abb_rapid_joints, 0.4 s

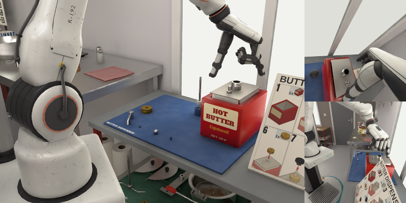R joints -25 16 99 -49 50 50, 665 201 246, -2 -1 -100, 96 -28 -2, 99, tips 21 -15 175, 22 148 176, 9 61 106, -14 57 94, -30 55 84. Torso joints 508. Base. Camera 69 -598 552, 32 86 -39, 94 -35 -3
MoveAbsJ [-24.9,16.0,98.8,-49.0,49.9,49.6], vmax, fine, tool0;
g_MoveTo 98.8;
Set_thumb [21.5,-15.5,175.1];
Set_index [21.9,148.1,176.4];
Set_middle [8.8,61.2,106.5];
Set_ring [-14.0,57.2,93.7];
Set_little [-30.4,55.2,84.4];
Set_torso [507.6];
Set_base [0.0,0.0,0.0];

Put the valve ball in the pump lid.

MoveAbsJ [-25.2,12.4,103.4,-46.4,46.2,48.9], vmax, fine, tool0;
g_MoveTo 73.1;
Set_thumb [21.4,3.2,177.0];
Set_index [21.3,130.1,178.3];
Set_middle [8.8,61.4,105.2];
Set_ring [-14.0,57.3,93.9];
Set_little [-29.6,55.3,83.9];
Set_base [0.1,-0.1,0.0];
